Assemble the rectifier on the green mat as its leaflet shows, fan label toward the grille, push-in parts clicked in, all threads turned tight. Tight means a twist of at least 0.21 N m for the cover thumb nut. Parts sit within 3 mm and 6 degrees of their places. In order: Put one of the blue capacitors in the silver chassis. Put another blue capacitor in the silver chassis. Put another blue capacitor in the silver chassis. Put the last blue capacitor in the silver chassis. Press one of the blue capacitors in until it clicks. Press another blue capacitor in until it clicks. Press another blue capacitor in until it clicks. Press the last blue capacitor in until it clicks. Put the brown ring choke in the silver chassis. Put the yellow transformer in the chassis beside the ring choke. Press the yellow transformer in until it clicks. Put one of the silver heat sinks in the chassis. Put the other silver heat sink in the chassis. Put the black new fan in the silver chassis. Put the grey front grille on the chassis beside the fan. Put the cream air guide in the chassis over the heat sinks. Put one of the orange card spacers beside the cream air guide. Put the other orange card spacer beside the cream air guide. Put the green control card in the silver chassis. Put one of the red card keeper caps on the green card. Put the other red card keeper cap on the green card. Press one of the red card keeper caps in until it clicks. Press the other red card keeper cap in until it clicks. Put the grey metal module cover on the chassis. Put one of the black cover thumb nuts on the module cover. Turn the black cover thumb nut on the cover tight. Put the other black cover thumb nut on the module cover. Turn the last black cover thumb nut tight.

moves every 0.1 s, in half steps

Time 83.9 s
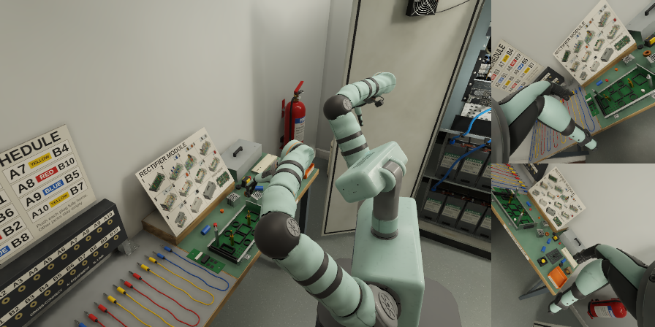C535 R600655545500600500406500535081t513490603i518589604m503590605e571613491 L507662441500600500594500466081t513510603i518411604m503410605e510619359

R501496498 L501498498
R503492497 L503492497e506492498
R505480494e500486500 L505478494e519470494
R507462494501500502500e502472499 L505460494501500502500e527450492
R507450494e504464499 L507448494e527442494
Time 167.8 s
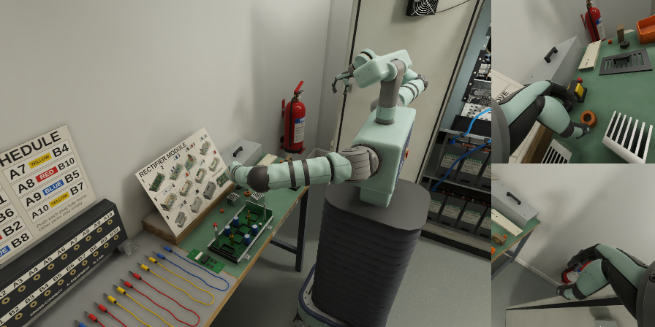C535 R612656631500600500426500567039t513514605i520564606m505565605e697642612 L490735543525597506522500402045t513489604i520432605m505432605e505658458

L501498496
hold
hold
hold
L504520499
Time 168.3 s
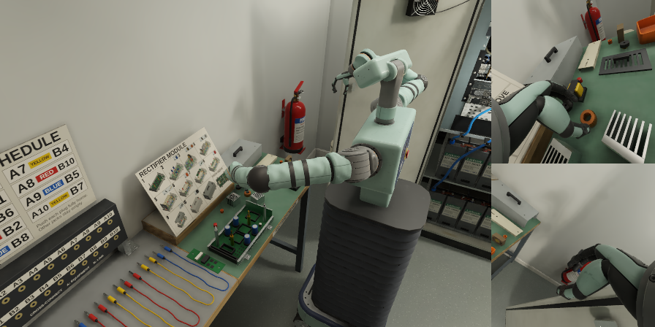C535 R612656631500600500426500567039t513514605i520564606m505565605e697642612 L489736543525597506522500402045t513489604i520432605m505432605e505658457

L508540500
L509540502
L508532500
L504516499
hold
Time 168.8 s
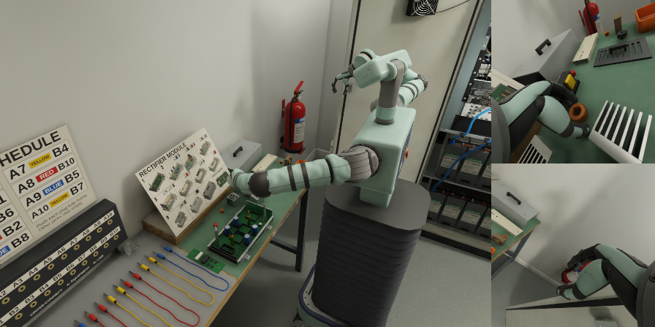C535 R612656631500600500426500567039t513514605i520564606m505565605e697642612 L491744543525597506522500402045t513489604i520432605m505432605e506665459

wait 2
L501498498
Lt500495500i500505500m500505500
hold
Lt500495500i500505500m500505500
Lt500496500i500505500m500505500
Lt500496500i500505500m500505500
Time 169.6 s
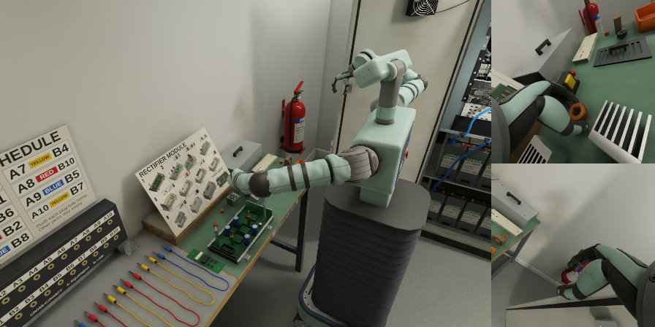C535 R612656631500600500426500567039t513514605i520564606m505565605e697642612 L491745543525597506522500402033t513484604i520438605m505438606e506665459

Lt500496500i500505500m500506500
Lt500501500i500505500m500506500
Lt500497500i500501500m500502499
Lt501491498i500502499m500503498
Lt501484497i499504499m500504498
L501482498m500505498
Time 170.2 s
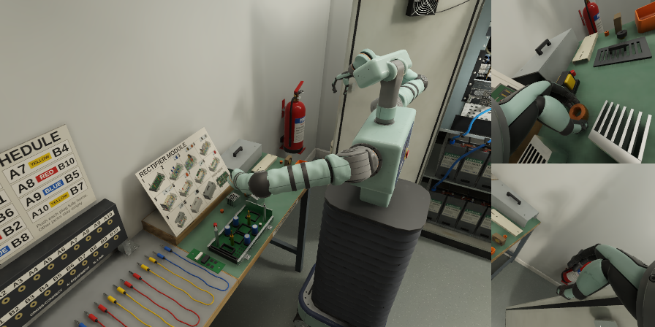C535 R612656631500600500426500567039t513514605i520564606m505565605e697642612 L491745543525597506522500402028t513482604i520441605m505441605e506665459

L502456493i499507498m500507498
L507432475500502500500i499508498
L513416450500506500500e498434444
L519426422500508500500e507440423
L524452397499508498500e518460405
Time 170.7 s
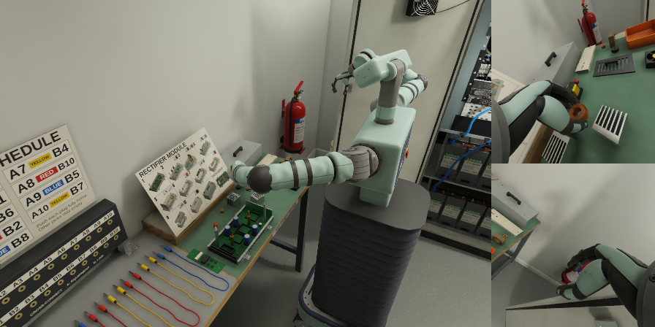C535 R612656632500600500426500567039t513514605i520564606m505565605e697642612 L493728533525597505519500402027t513481604i520442605m505442605e506651447

L526478382499508498500e527478400
L529492377501508498500e536488402
L529498379501508498500
L527502380499508498500
L525518393498508499500
